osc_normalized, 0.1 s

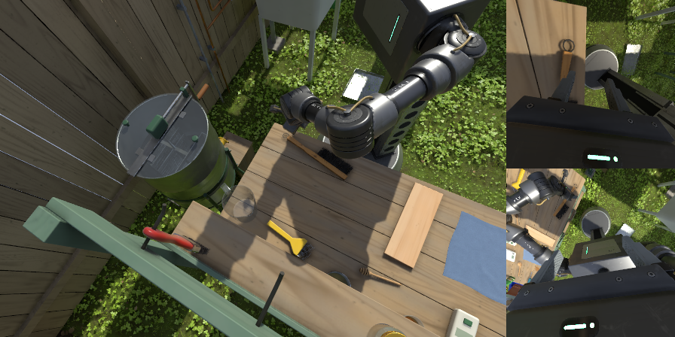R 317 12 740, 0 0 -100, 0 -100 0, 110. L 452 114 111, -17 -31 -94, -78 -53 32, 55. Camera 645 682 1082, 3 -41 -91, -95 26 -15

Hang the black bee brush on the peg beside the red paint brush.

[0.000, 0.000, 0.000, 0.000, 0.000, 0.000, -1.00, 0.046, 0.017, -0.095, 0.061, -0.098, -0.014, 0.00]
